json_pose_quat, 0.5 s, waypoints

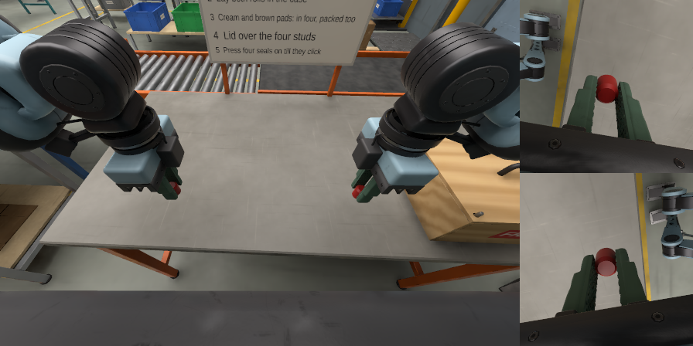R 380 -189 184, -3 0 -100, -100 1 3, 21. L 385 164 186, 0 0 -100, 100 0 0, 21. Base. Head 0 53. Camera 197 1 479, 60 0 -80, 0 -100 0
{"right": {"position": [0.380, -0.189, 0.184], "rotation": [0.010, 0.705, -0.709, -0.009], "gripper": 0.021}, "left": {"position": [0.385, 0.164, 0.186], "rotation": [0.000, -0.708, -0.706, 0.001], "gripper": 0.021}, "base": [0.000, 0.000, 0.000], "head": [0.001, 0.925]}

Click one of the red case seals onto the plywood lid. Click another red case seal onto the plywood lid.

{"right": {"position": [0.379, -0.189, 0.184], "rotation": [0.008, 0.705, -0.709, -0.005], "gripper": 0.000}, "left": {"position": [0.384, 0.164, 0.186], "rotation": [-0.004, -0.708, -0.706, -0.002], "gripper": 0.000}, "base": [-0.004, -0.090, -0.003]}
